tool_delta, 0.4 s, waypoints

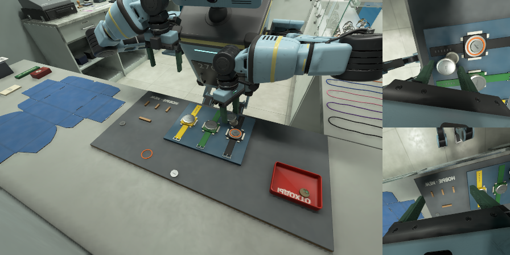R -115 313 647, 0 100 0, 89 0 -45, 110. L 123 447 495, 13 99 -10, -72 3 -70, 57. Base. Camera 493, -4 71 70, 100 5 0

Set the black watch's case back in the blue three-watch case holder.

R500500500 L500500506500500500500 B500500500
